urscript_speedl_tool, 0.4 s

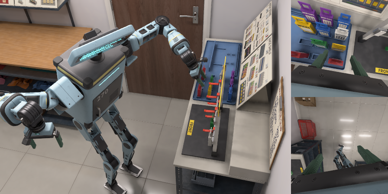R -529 1013 772, -1 100 0, -100 -1 1, 110. L 246 1310 1435, 49 86 -15, -29 0 -96, 70. Base. Camera 1448, -7 70 71, 100 10 0

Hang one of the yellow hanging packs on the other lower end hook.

speedl(in_tool([0.000, 0.000, 0.000, 0.00, 0.00, 0.00]), a=5) # right
rq_move(0) # right
speedl(in_tool([-0.001, -0.005, 0.044, 0.00, 0.00, 0.00]), a=5) # left
rq_move(92) # left
set_base([0.000, 0.000, 0.000])
